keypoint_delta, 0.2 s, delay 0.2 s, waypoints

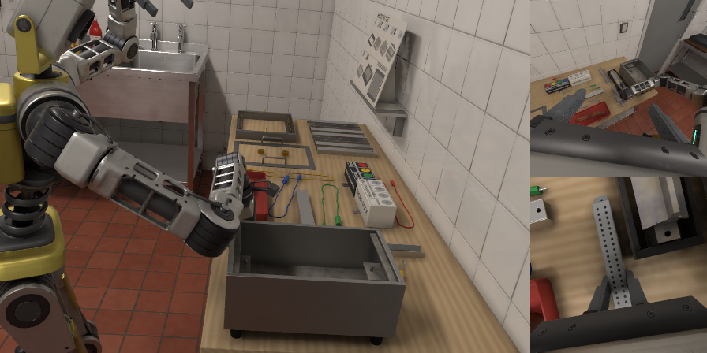R 27 641 1069, 34 94 -1, 0 -1 -100, 28. L -216 118 1249, 72 56 -42, -57 12 -81, 110. Base. Camera 657, 3 40 92, 100 -8 0

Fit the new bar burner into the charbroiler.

R499430499502500492502500512 L500501501 B499500500
